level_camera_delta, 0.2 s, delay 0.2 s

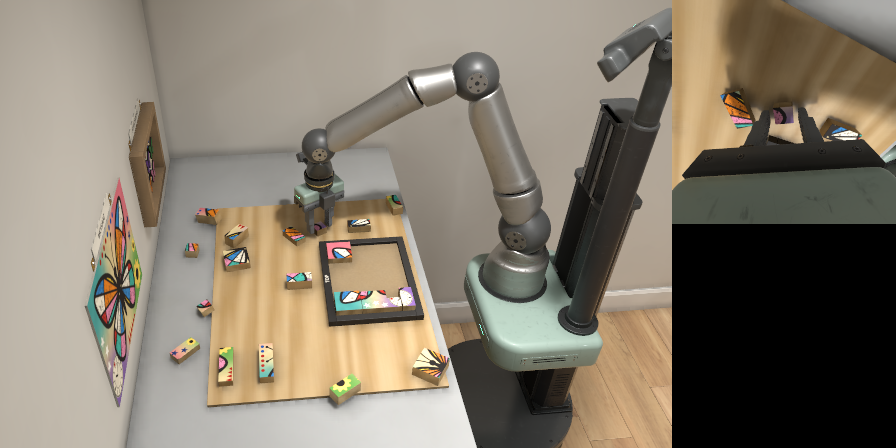R -32 1033 1268, -1 100 0, 83 0 55, 40. Base. Camera 1066, 0 63 78, 100 -1 0

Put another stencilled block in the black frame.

R500503500500500500500 B500500500
